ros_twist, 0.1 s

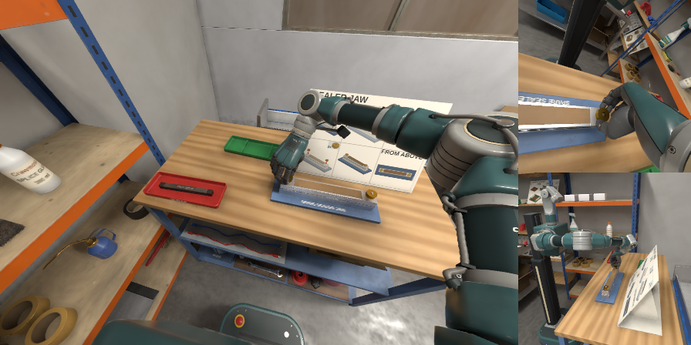R 507 -3 85, 1 -1 -100, -88 48 -1, 21, tips 15 29 124, 21 66 125, 4 65 125, -13 61 122, -27 63 109. Base. Camera 131 14 520, 65 14 -75, 21 -98 0

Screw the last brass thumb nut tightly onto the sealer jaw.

twist: {linear: {x: -0.005, y: 0.000, z: -0.003}, angular: {x: 0.07, y: 0.00, z: -1.99}}
gripper: {position: 0.007}
thumb: {thumb_x: 0.000, thumb_y: 0.000, thumb_z: 0.000}
index: {index_x: 0.000, index_y: 0.000, index_z: 0.000}
middle: {middle_x: 0.000, middle_y: 0.000, middle_z: 0.000}
ring: {ring_x: 0.000, ring_y: 0.000, ring_z: 0.000}
little: {little_x: 0.000, little_y: 0.000, little_z: 0.000}
cmd_vel: {linear: {x: 0.000, y: 0.000}, angular: {z: 0.00}}
